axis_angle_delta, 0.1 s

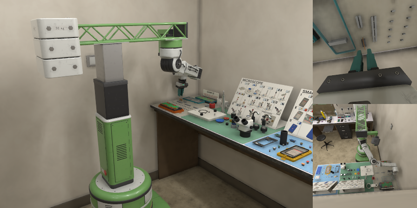R 774 517 60, -1 21 -98, -100 -3 0, 16. Base. Camera -643 -1448 671, 49 83 -28, 86 -51 -3

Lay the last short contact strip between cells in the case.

position: 0.0 0.0 -0.2; rotation: -0.13 -0.98 -0.15 0.1
base: 0.0 0.0 0.0
